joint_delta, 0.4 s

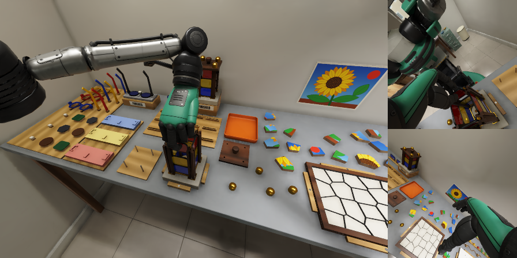R joints 127 80 -66 109 -87 105 -151, 408 -364 418, 1 0 -100, 100 -1 1, 96, tips 15 -12 123, 21 106 124, 4 106 125, -13 107 122, -28 104 102. L joints 110 29 -97 88 132 -112 -126, 411 101 175, -5 -3 -100, 99 -16 -5, 0, tips 15 -39 124, 24 -54 125, 7 -53 125, -10 -43 56, -22 -41 51. Torso joints 207. Base. Head 9 33. Camera 162 13 460, 72 13 -68, 15 -99 -3

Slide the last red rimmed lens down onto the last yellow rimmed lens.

R501500501500500501500500 L488498479502486523485500t500494498i500502499m499503498r500500500l500500500 B500500500
